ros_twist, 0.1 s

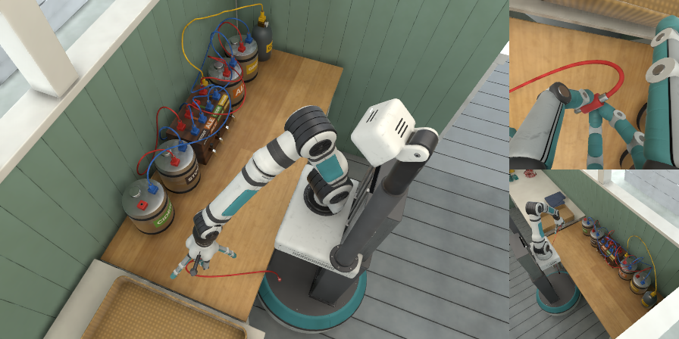R 387 343 179, 16 17 -97, 72 -69 0, 11, tips 0 -14 145, 102 -33 139, 5 12 145, -6 12 144, -111 -36 130. Base. Camera 65 618 1395, 20 -47 -86, -92 -38 0

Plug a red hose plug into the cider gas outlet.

twist: {linear: {x: 0.003, y: -0.006, z: 0.001}, angular: {x: 0.00, y: 0.00, z: 0.00}}
gripper: {position: 0.018}
thumb: {thumb_x: 0.000, thumb_y: 0.000, thumb_z: 0.000}
index: {index_x: 0.000, index_y: 0.000, index_z: 0.000}
middle: {middle_x: 0.000, middle_y: 0.000, middle_z: 0.000}
ring: {ring_x: 0.000, ring_y: 0.000, ring_z: 0.000}
little: {little_x: 0.000, little_y: 0.000, little_z: 0.000}
cmd_vel: {linear: {x: -0.001, y: 0.007}, angular: {z: -0.01}}
